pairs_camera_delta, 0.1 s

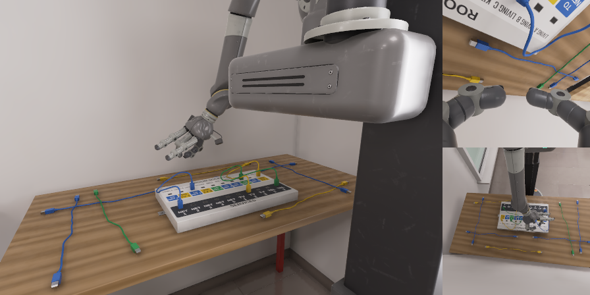R -151 34 956, -57 80 20, -43 -8 -90, 22, tips 0 -24 158, 30 125 157, 0 22 160, -30 123 158. Base. Camera 404, -1 -97 -23

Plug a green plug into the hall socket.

position x=-63 y=+3 z=+1 rotation rx=+0.9 ry=+1.6 rz=-4.1 grip=-1 thumb thumb_x=+0 thumb_y=+0 thumb_z=+0 index index_x=+0 index_y=+0 index_z=+0 middle middle_x=+0 middle_y=+0 middle_z=+0 ring ring_x=+0 ring_y=+2 ring_z=-2
